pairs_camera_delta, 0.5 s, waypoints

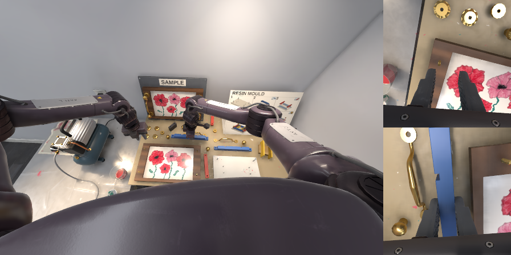R -4 55 812, -1 52 85, -7 85 -52, 19. L -283 57 721, 0 52 85, 99 -11 7, 30. Base. Camera 791, 0 -52 -86

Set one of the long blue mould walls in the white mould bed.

R: position x=+4 y=-5 z=-17 rotation rx=+0.4 ry=-0.3 rz=-1.0 grip=-19 | L: position x=+0 y=+0 z=+0 rotation rx=+0.1 ry=+0.0 rz=+0.0 | base forward=+0 left=+0 turn_left=+0.0
